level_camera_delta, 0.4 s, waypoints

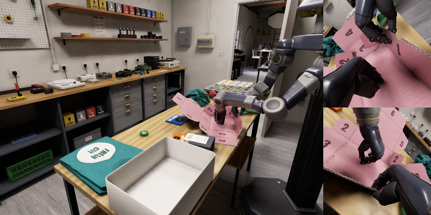R 520 476 1169, 0 100 0, -90 0 43, 0, tips 14 37 124, 22 49 124, 4 53 125, -13 54 122, -28 51 110. L 408 520 1144, 0 100 0, -38 0 -92, 0, tips 12 -44 120, 23 -45 124, 3 -48 124, -12 -51 122, -27 -53 110. Base. Camera 1336, 0 33 94, 100 1 0

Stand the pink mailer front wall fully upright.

R496505497500513500500t505529486i498489494m501493496r501495498l501498499 L493505510500512500501t500504500i503493502m498494503l500500500 B500500500
